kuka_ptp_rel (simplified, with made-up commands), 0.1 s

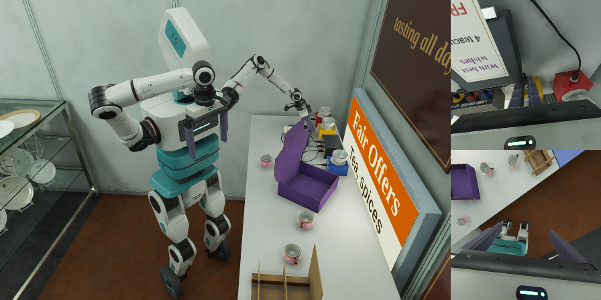R joints 151 27 -111 93 -37 99 -120, 353 -119 439, 0 0 -100, 0 -100 0, 128. L joints 50 115 -100 81 -56 20 -9, 191 801 47, 34 34 -88, -67 74 3, 10. Torso joints 397. Base. Camera 1054 -653 1030, -62 54 -57, 67 74 -3

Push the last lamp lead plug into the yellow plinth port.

L: PTP_REL {A1 0.14, A2 -0.27, A3 0.04, A4 -0.45, A5 0.10, A6 0.24, A7 -0.15}
L: GRIP(0.0)
